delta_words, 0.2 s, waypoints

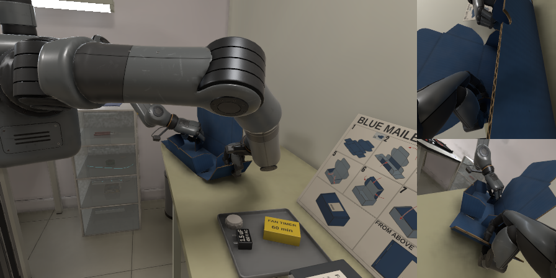R 92 375 775, -6 98 16, -33 -17 93, 1, tips 18 27 107, 24 45 106, 6 44 68, -13 40 60. L -24 368 1029, 42 76 49, -90 29 33, 0, tips 12 -37 106, 24 -49 109, 6 -45 64, -14 -43 57. Base. Camera 407, 1 32 95, 100 -4 0

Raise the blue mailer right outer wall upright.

R up 12 away 4 tipaway 0 close 1t500504499i499496498m500500497r500501498 L left 2 down 11 near 1 tipleft 1t509481490i499519483m500500500r500500500 B500500500
